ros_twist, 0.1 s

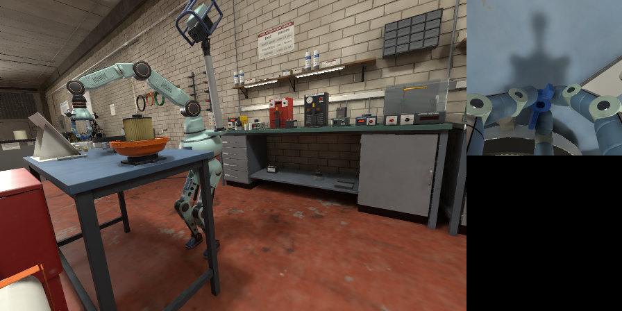R 582 -161 980, 1 0 -100, 22 -98 0, 15, tips 0 -16 146, 11 6 147, -15 8 147. Base. Camera 892 1106 1008, -77 -61 -18, -61 79 -7

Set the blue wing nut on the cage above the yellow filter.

twist: {linear: {x: -0.035, y: 0.180, z: 0.080}, angular: {x: -0.04, y: 0.02, z: 0.70}}
gripper: {position: 0.000}
thumb: {thumb_x: 0.000, thumb_y: -0.011, thumb_z: 0.008}
index: {index_x: 0.000, index_y: 0.000, index_z: 0.000}
middle: {middle_x: 0.000, middle_y: 0.000, middle_z: 0.000}
cmd_vel: {linear: {x: 0.000, y: 0.000}, angular: {z: 0.00}}
